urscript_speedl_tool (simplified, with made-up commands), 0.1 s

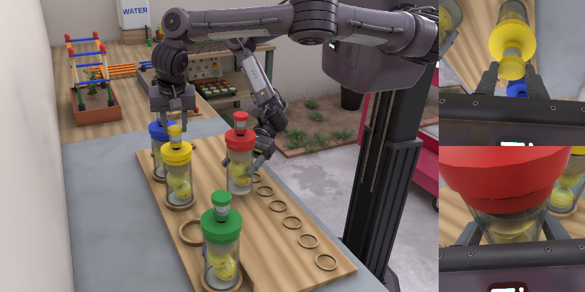R 50 599 929, -57 38 -73, -78 0 62, 77. L -121 461 913, -3 96 26, -99 0 -12, 39. Base. Camera 727, 0 49 87, 100 1 0

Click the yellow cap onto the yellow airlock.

right: speedl(in_tool([0.000, 0.000, 0.000, 0.00, 0.00, 0.00]), a=5)
right: rq_move(116)
left: speedl(in_tool([-0.005, -0.002, -0.006, 0.00, 0.00, 0.00]), a=5)
left: rq_move(195)
set_base([0.000, 0.000, 0.00])
